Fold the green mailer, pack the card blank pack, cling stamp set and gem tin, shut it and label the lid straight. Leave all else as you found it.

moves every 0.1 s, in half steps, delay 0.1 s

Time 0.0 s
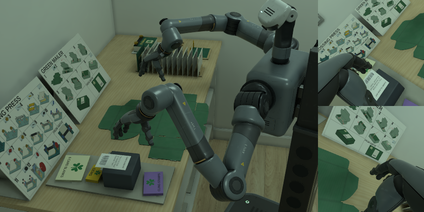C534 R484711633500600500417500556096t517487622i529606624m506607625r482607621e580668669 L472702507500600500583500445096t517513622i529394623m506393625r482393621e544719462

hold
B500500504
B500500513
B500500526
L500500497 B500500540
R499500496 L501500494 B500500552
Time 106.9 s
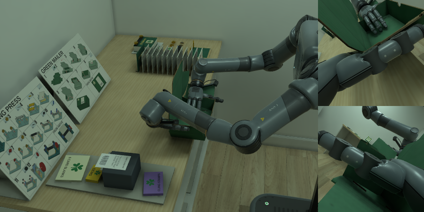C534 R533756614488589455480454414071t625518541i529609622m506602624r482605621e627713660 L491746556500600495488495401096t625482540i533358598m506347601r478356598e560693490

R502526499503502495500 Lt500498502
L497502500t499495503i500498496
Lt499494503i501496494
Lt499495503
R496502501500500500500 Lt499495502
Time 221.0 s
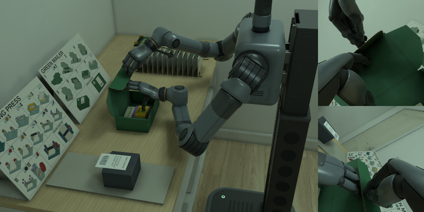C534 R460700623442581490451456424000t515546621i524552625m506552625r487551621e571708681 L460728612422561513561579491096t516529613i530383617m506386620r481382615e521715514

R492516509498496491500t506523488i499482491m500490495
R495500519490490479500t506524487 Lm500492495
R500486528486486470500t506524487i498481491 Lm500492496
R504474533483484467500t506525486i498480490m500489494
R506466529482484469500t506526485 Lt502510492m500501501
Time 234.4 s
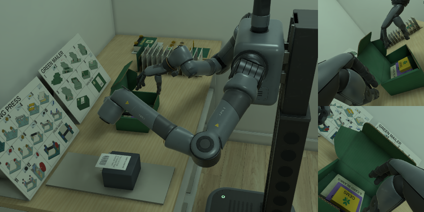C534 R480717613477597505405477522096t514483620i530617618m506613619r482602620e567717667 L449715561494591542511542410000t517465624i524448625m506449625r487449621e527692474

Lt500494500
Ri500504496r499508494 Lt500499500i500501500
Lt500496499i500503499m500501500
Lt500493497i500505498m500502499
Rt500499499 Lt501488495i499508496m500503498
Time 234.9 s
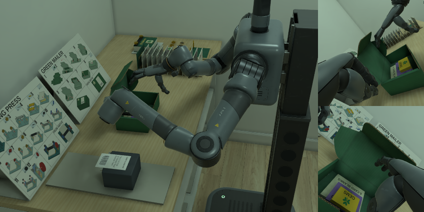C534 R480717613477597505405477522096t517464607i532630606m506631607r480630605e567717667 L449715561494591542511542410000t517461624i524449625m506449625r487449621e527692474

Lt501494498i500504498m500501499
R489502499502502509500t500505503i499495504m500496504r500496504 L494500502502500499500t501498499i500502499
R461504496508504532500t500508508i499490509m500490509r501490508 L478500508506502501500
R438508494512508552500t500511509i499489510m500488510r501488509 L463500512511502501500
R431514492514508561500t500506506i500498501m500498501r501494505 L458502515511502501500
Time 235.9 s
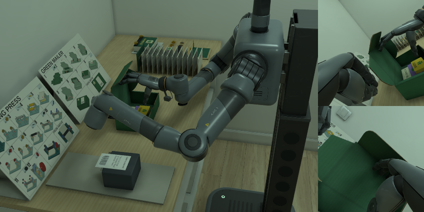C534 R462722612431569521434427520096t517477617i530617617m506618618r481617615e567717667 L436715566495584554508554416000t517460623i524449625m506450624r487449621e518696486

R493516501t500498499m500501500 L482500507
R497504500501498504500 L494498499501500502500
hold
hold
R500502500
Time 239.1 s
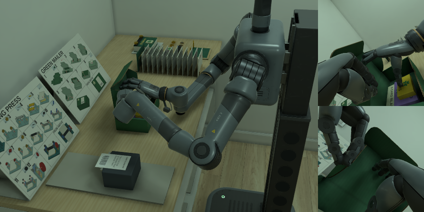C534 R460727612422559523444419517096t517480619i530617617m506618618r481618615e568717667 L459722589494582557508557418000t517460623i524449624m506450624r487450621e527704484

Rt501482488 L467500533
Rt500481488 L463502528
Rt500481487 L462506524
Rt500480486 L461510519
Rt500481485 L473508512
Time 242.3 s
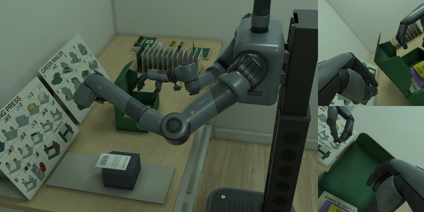C534 R478717609452586515418449526044t517508624i526569625m506567625r486567621e572721663 L431708581502590543497543410000t517460623i524449624m506450624r487449621e504688499

R556538445503502510500t500512500m500498500e520514483 L516500562498506501500
R540556448512502539500t500513500e527508504 L520500564498506501500
R532568447516500554500t500505499i500497499m500499499e519504505 L518502566500504500500
R527566451517498551500t501516496i499490497m500495498e509504495 L517502561501504502500
R517542467508498532500t500503500i500501500m500501500e502504493 L511502538501504502500
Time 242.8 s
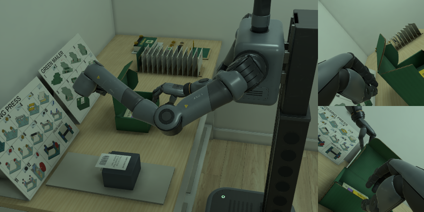C534 R491728595440577520427436524023t517525624i525565625m506565624r486565621e576724659 L433708596505591542491542410000t517460623i524449624m506450624r487449621e500687509

Rt500509498i500497499m500499500
Rt499496501i500505501m500503501
Rt499497501
hold
Rt500498501
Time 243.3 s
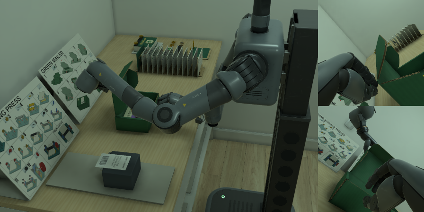C534 R493733591429567523436426521019t517529623i525564624m506565624r486565621e576724658 L435708601505591542489542410000t517460623i524449624m506450624r487449621e499687511

hold
L499500498
hold
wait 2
R491512502
R484524506
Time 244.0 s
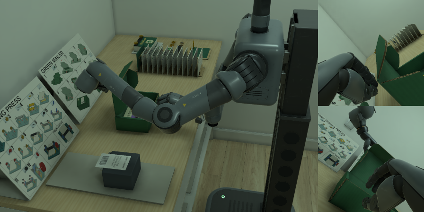C534 R493733591430567523436426521020t517528624i525564624m506565624r486565621e576724658 L434708601505591542489542410000t517460623i524449624m506450624r487449621e499687511

R480530507
R478530505
R480528504
R481526505 L504500499
R488516505 L526496497
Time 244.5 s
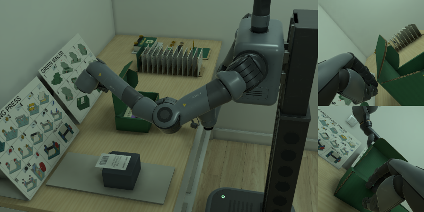C534 R488740592430567523436426521020t517528624i525564624m506565624r486565621e575724658 L434708601505591542489542410000t517460623i524449624m506450624r487449621e499687511

L548494491
L559496490
L561500488e527514451
L559504490t501495499i500503499
L559510490t501489497i499507498m500502499
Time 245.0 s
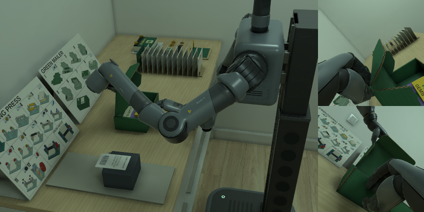C534 R487742593429567523436426521020t517528624i525564624m506565624r486565621e575724658 L447707598504591542489542410000t517460623i524449624m506450624r487449621e506692499

Rm500500501 L558518488500500497500t502486496i499508497m500503499
L552524488
L532516494t502488495
hold
Rm500501500 L501502502t502492497i499507498m500502499
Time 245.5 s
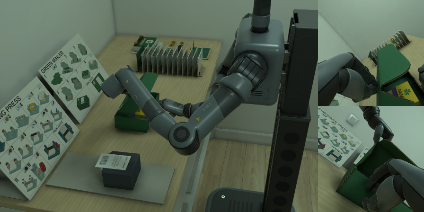C534 R487742593429567523436426521020t517528624i525564624m506564625r486565621e575724658 L459711596505591542490542410000t516458623i524449625m506450624r487449621e512695492

Lt501500500i500502500m500500499
Rm500501500 Li500501499m500500499
L504502499i500501499m500501500
L520516496t501496498i500502498
L535530492t502490496i500504497m500502499
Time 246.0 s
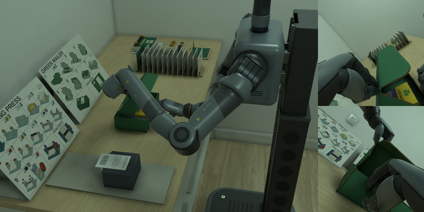C534 R487742593429567523436426521020t517528624i525564624m506565625r486565621e575724658 L460712596505591542490542410000t516460623i524450625m506450624r487449621e513696491

L529524494t502487495i500505497m500503498
Rm500501500 Lt503486496i499507497
L500502500t502492498i500505498m500502499
Lt502491497i499506497
R504500502t500497500i500504501m500504501r500503500 Lt503489496i499508497m500503499
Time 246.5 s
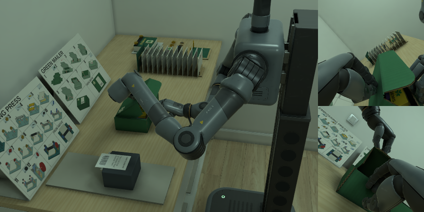C534 R487742593429567523436426521020t517528624i525564624m506565624r486565621e575724658 L464715595505591542490542410000t516458623i524449625m506450624r487449621e516697489

R525492508500500497500t500492500i501509500m500511500r499509500 Lt502493498i500506498m500502499
R548482517i501508500m500509500 Lt502492497
R559474524499502496500m500504500e531494531 Lt502491497i499507497m500503499
R557468525498502494500e528494531 Lt502495498i500505498m500502499
R542446525495500488500m500499500e523492528 Lt501496499i500504499
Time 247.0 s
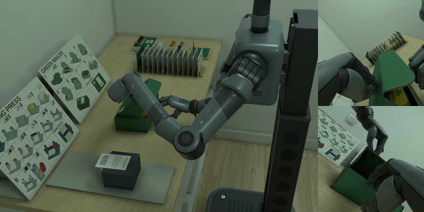C534 R497738596432569523434428522037t517521624i526573625m506574625r485574621e581723664 L464715595505591542490542410000t516458623i524449625m506449624r487449621e516697489

R522422526494500484500e514492520 Lt502495498i500505498m500502499
R499412524496502483500e495496507 Lt502496499i500504499
R484414518497502487500e478500492
R472412513497500490500e462500482 Lt502495498i500504498
R464418510497500490500e453500474 Lt502494498i500506497
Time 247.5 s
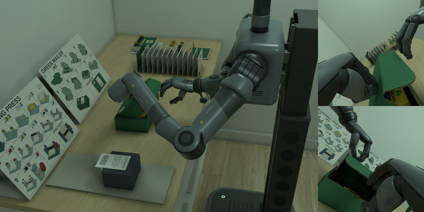C534 R499718602441578520426438525037t517520624i526573625m506574625r485574621e579722665 L464715595505591542490542410000t516458623i524448625m506449624r487449621e516697489

R461442509496500483500 Lt502492497
R461468509492500475500 Lt501496499i500504499
R461488509490500469500
R459498511489500465500
R458502509489500465500
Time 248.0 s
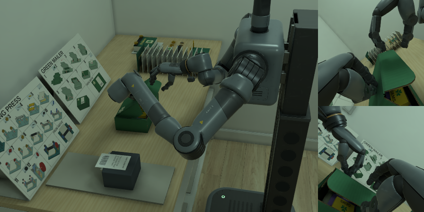C534 R490707604457589514415455528037t517520624i526573625m506574625r485574621e570723658 L464715595505591542490542410000t516458623i524448625m506449624r487449621e516697489

R458504509489500465500
R456504510488500463500e448482473
R459506511490500466500e445472494
R469520510495500481500e471482509
R481532505499500498500e504498515 L497502500
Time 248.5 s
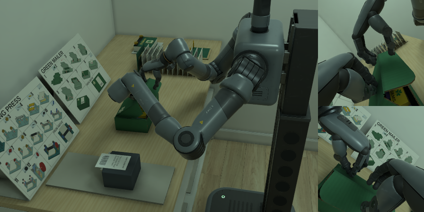C534 R480709607489599504406488531037t517520624i526573625m506574625r485574621e558719650 L464715595505591542490542410000t516458623i524449625m506449624r487449621e516697489

R494524502 L475502492
L449506488500502500500
L430518504t502494498i500505498
L424532524t502493497i500506497
R498502501 L423538539t502491497m500503499
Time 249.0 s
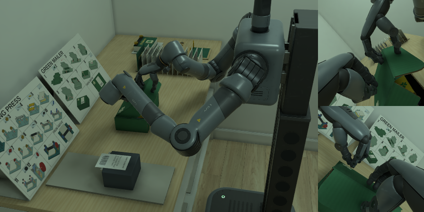C534 R478713607490599503406489531037t516520624i526573625m506574625r485574621e558719652 L455717594506591542489542410000t516459623i524449625m506450624r487449621e512697494

L431538542t502490496i499507497
L458540546t502489496i499508497
L484544550t502491498i499506498
L500546552t501500500i500502500m500500499
L503544550
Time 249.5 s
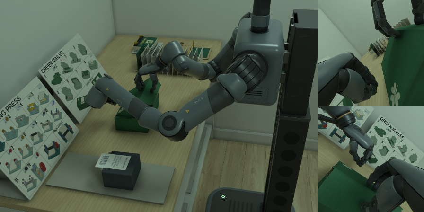C534 R478713608490599503406489531037t517520624i526573625m506574625r485574621e558719652 L441729605506591542489542410000t516458623i524449625m506450624r487449621e504696513

L512552529i500502499e504512517
L520554509m500501500
L517536499
L507512499
hold
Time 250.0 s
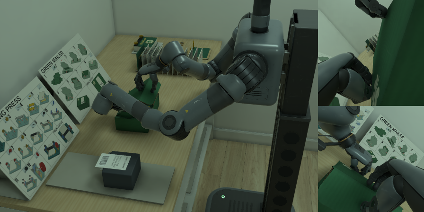C534 R478713608490599503406489531037t516520624i526573625m506574625r485574621e558719652 L444741612506591542489542410000t516459623i524448625m506449624r487449621e506700517

Rt501500500
R500502500501500502500
R503506500506500513500
R507510499509500526500
R510514499510500534500t500501500
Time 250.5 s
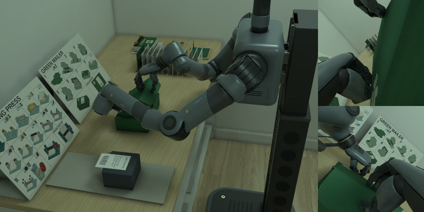C534 R478714608486599505406485531038t517519624i526573625m506574625r485574621e559720653 L444741612506591542489542410000t516459623i524448625m506449624r487449621e506700517

R508516501510498534500
R508516501511498535500
R504518502510498534500t500502499
R491528505510498531500
R477536506506500523500e515492524
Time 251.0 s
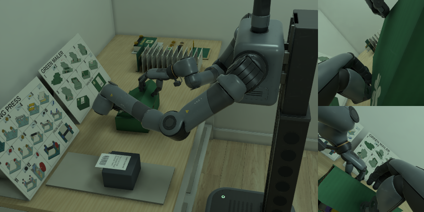C534 R479717608455588514416452526038t518519623i526573625m506574625r485574621e571721663 L444741612506591542489542410000t516459623i524448625m506449624r487449621e506700517

R470534507500500500500t499502500
R471524509496500483500
R485522504497500490500t500504500 Lt501496499i500504499
R501526502502500506500t501509500 Lt502490497i499507497m500503499
R510528502501500504500t502512500 Lt502487495i499509496m500504498
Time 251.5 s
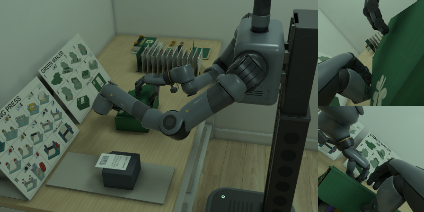C534 R474723609456589514415454526045t515512623i526573625m506574625r485574621e570720663 L444741612506591542490542410000t516459623i524448625m506449624r487449621e506700518

R508522501498500494500t502512500
R504512499t501511500 Lt502488496
R500506500500500497500t501509499
Rt502509499
hold
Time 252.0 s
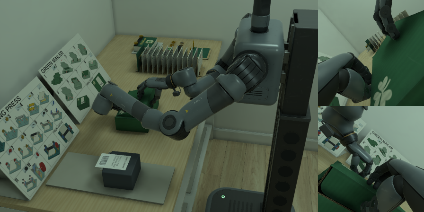C534 R477727608457589514415455526038t516520624i526574625m506575625r485574621e573721663 L444741612506591542490542410000t516457623i524449624m506450624r487449621e506700518

R498504501499500498500m500498500
R503506500498500494500
R510510499495500488500m500497499 Lt501497499i500504499m500501500
R512514498494502484500 Lt501501500i500501500m500499500
R512514498494502484500m500494499 Lm500500499
R512512498496500485500i500498500 Li500502499m500500499
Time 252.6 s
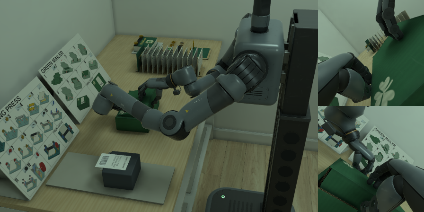C534 R479729608464593511411463528040t517520624i526575625m506578625r485574621e573722661 L444741612506591542489542410000t516459623i524448625m506449624r487449621e506700518

R512514498496500485500m500491499 Lm500501500
R509516498497500487500
R504516499498500491500t501503499m500492498e498500501
R502516499498500494500t500501499
R500514500t500499499
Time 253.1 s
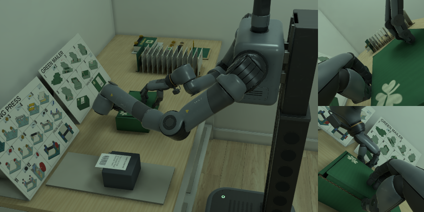C534 R481732607473596509408472528031t518526623i526573625m506573625r485574621e573723660 L444741612506591542489542410000t516459623i524448625m506449624r487449621e506700517

R500514500t500498500
R500514500t500496501m500497500
R500514500499500498500t500496501m500498500
R500510500m500499500
R500508500t500498500i500501500
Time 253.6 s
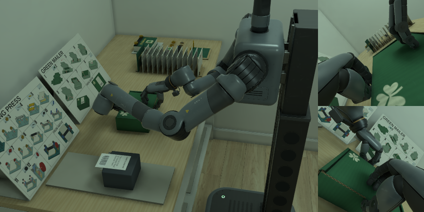C534 R481735607475596508408474529033t517522623i526573625m506570624r485574621e574723661 L444741612506591542489542410000t516459623i524448625m506449624r487449621e506700517

Rm500501501
hold
Rm500502501
R500508500 Lt501498499
Rm500503502 Li500502499
R500504500t500502500i500498500m500499501r500497500 L499494496r500499500
R506484501t500504500i500495500m500497501r500495500 L490464472496496501500t500505501i500496501m500494501r499494501
R513462503r500495500 L480432449488490502500t500516501i501484501m500487501r499488501
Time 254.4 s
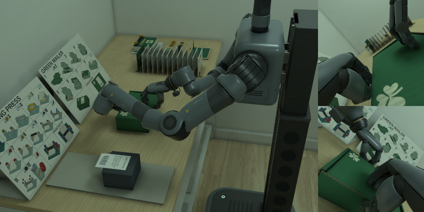C534 R482735607475596508408473529035t517521623i526573625m506571624r485573621e574723661 L444740612506591542489542410000t516459623i524448624m506449624r487449621e506700517

R513446510500494497500t499503500i500495500m500495500r500495500 L482420432486486502500t500522501i502478501m500477501r498478501
R509446524499488496500t499503500i500495500m500495500r500495500 L491426424486482499500t500518500i502482499m500483499r498483500
R502456553498478491500t500503500i500495500m500495500r500495500e508478550 L505442415486474499500i501490499m500488499r499488499
R496464576500468487500t500503500i500495500m500495500r500495500 L520456408486466496500
R495466588500462487500t500503500i500495500m500495500r500495500 L529462403486464496500i500498500
